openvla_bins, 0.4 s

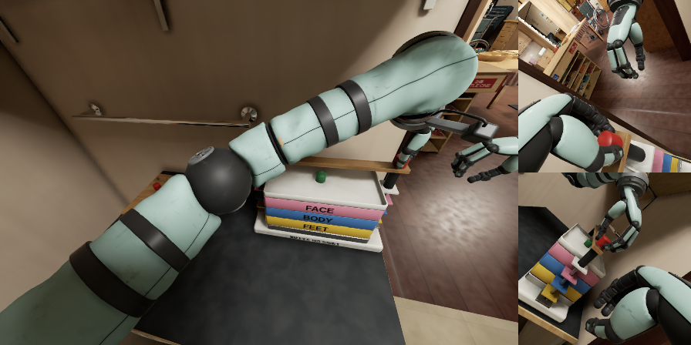R 436 5 398, -26 65 72, -86 -49 14, 14, tips 13 26 105, 18 53 105, 3 53 105. L 289 -24 380, 6 76 65, -75 46 -47, 14, tips 14 -27 104, 18 -53 105, 4 -54 105. Base. Head 14 24. Camera 486, -7 -76 -64

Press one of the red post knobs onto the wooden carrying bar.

128 128 128 128 128 128 45 128 128 128 128 128 128 128 128 128 128 130 129 128 128 128 0 128 128 128 128 128 128 128 128 128 128 128 128 128 128
